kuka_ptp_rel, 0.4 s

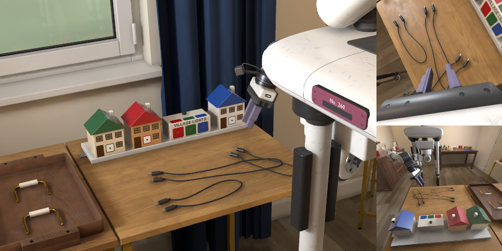R joints 76 98 -79 117 -65 75 -31, 670 -35 157, 12 40 -91, 95 -30 -1, 32. Torso joints 518. Base. Camera -672 776 878, 82 -38 -42, -44 -90 -4

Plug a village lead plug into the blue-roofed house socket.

PTP_REL {A1 4.06, A2 -1.37, A3 -9.40, A4 3.90, A5 -17.56, A6 -18.06, A7 28.58}
